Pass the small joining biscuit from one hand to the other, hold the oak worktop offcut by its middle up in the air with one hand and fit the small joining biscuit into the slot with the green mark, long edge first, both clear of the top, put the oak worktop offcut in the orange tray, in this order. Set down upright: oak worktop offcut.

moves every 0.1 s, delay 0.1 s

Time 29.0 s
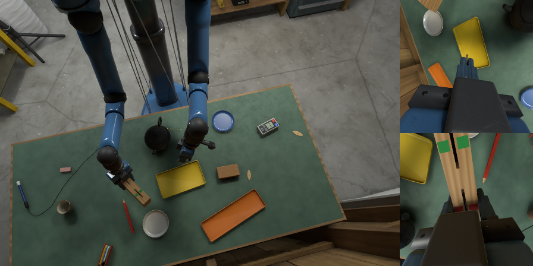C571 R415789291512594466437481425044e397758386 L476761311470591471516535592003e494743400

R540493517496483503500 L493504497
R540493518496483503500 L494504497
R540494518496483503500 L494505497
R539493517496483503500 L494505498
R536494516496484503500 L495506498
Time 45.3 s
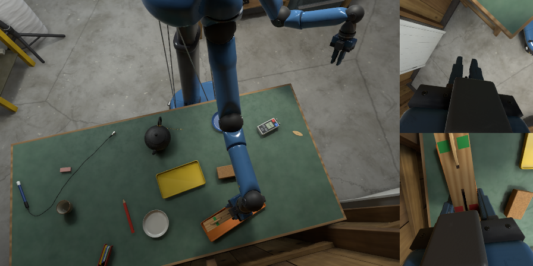C571 R531788260477597487451500587044e527735346 L663762435505591458434534567018e595744491

R500503501e500505500 L499504501e500505500
R500511501e500513500 L500512501e500513500
R500518501e500519500 L500520500e500519500
R501522500e500521500 L500524500e499522500
R501523500e500521500 L500525501e499523501
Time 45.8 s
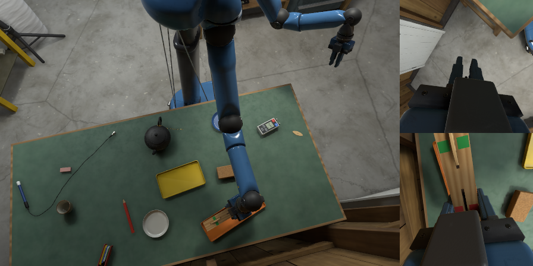C571 R530793260477597488451500587044e527741346 L663768435505591458434534567018e595749491

R500520501e500521500 L500523501e499521501
R499517501e500520500 L500519501e500520500
R499511501e500520500 L499513501e502518499
R500503501e500513500 Le502511499
L500500501
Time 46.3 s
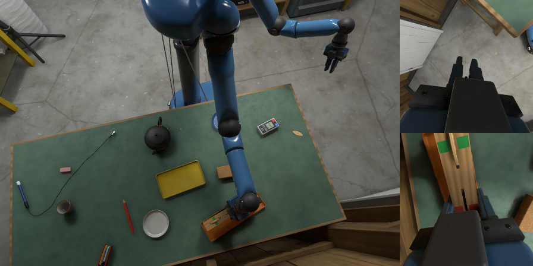C571 R531805260477597488451500587044e527752346 L663780435505591458434534567018e595760491

hold
hold
hold
R505503496
R510507492500501499500
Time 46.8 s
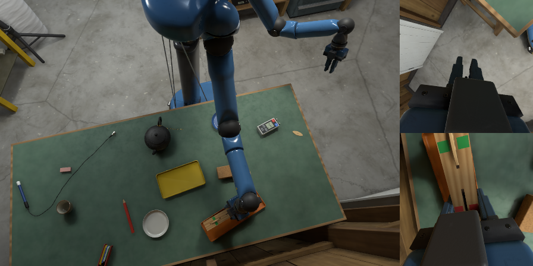C571 R531805260477597488451500587044e527753346 L663780436505591458434534567018e596761491

R512508491
R510510491
R506510495
R502509499
R500508501
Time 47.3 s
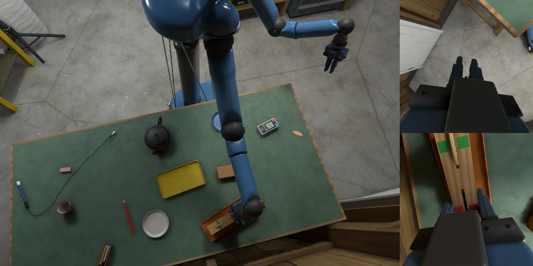C571 R536811255478597488452500587044e530745340 L663780435505591458434534567018e596761491

R500505500
R500502500499500500500
hold
hold
hold
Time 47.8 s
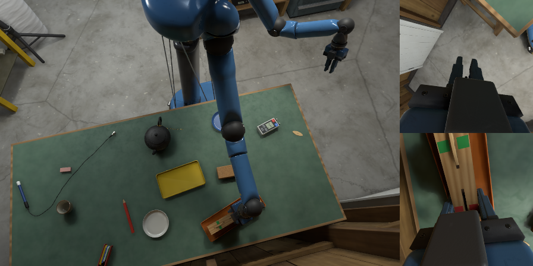C571 R536814255478597487452501587044e530745340 L663780436505591458434534567018e596761491

R500501501500500500515
hold
hold
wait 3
R499499500
hold
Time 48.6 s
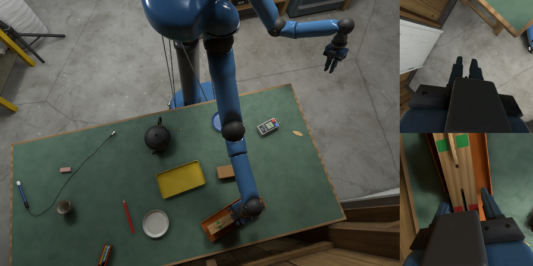C571 R536815256478597487452501587059e531745340 L663780436505591458434534567018e596761491

hold
hold
R500489500
R500478500
R500469502
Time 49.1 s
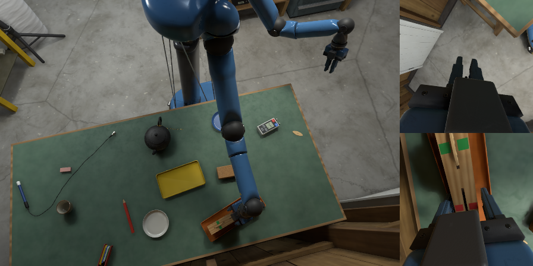C571 R536811255478597487451501587059e530746340 L663780436505591458434534567018e596761491

R499465506499500500525
R497465513496499499500
R496467520494498499500
R495469526494498500500
R495471528493499500500
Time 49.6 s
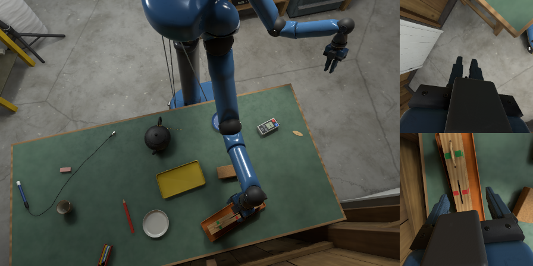C571 R535793262480596479450508586084e529755348 L663780436505591458434534567018e596761491

R496477523494499500500
R497485516496499500500
R498492508
R499497503500500500500
R500498501500500500500
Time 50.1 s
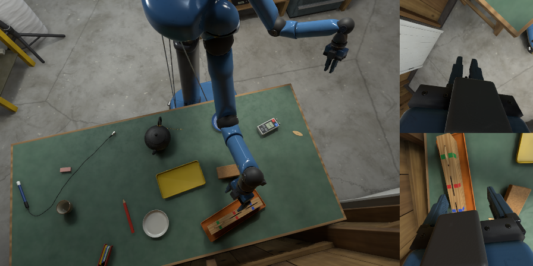C571 R533783272480594471448515584084e527764358 L663780436505591458434534567018e596761491

hold
hold
hold
hold
hold
hold
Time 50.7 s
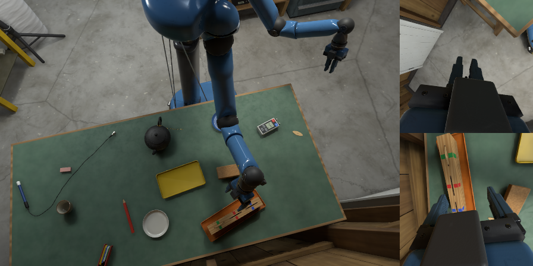C571 R533783272480594471448515584084e527764358 L663780436505591458434534567018e596761491

hold
R500500500
hold
hold
hold
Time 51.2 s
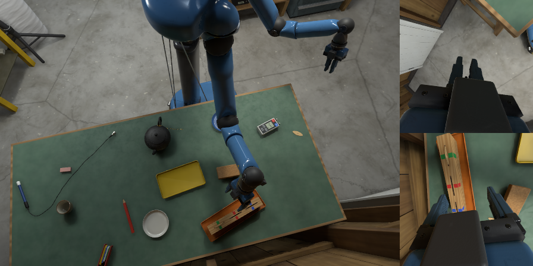C571 R533783272480594471448515584084e527764358 L663780436505591458434534567018e596761491

done
